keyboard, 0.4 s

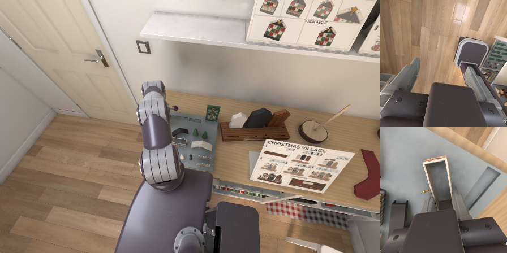R -175 912 584, 0 100 1, -42 -1 91, 33. L -432 621 -453, 0 100 0, 17 0 98, 94. Base. Head -80 59. Camera 962, 0 86 51, 100 0 0

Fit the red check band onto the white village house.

R> d37 r50 s6 i2 e4 j1 x2
